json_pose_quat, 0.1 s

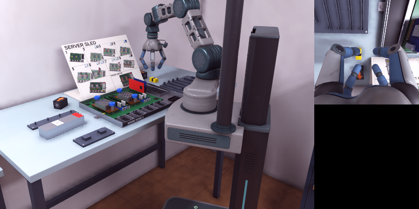R 416 -426 107, 0 1 -100, 93 36 0, 53, tips 0 -36 157, 36 0 157, 0 36 158, -36 0 157. Base. Camera -149 1161 584, 30 -87 -39, -95 -32 0
{"arm": {"position": [0.416, -0.426, 0.107], "rotation": [0.003, -0.566, -0.824, -0.003], "gripper": 0.053, "thumb": [0.000, -0.036, 0.157], "index": [0.036, 0.000, 0.157], "middle": [0.000, 0.036, 0.158], "ring": [-0.036, 0.000, 0.157]}, "base": [0.000, 0.000, 0.000]}

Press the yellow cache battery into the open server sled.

{"arm": {"position": [0.416, -0.460, 0.071], "rotation": [-0.003, -0.563, -0.827, 0.000], "gripper": 0.054, "thumb": [0.000, -0.037, 0.157], "index": [0.037, 0.000, 0.157], "ring": [-0.037, 0.000, 0.157]}}
